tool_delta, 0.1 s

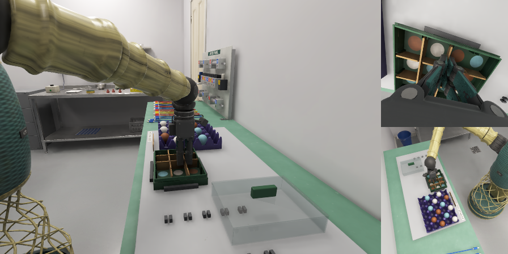R -21 305 610, 0 100 0, 17 0 -99, 2. Base. Camera 355, 0 30 95, 100 0 0

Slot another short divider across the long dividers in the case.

R501500500500500500514 B500500500
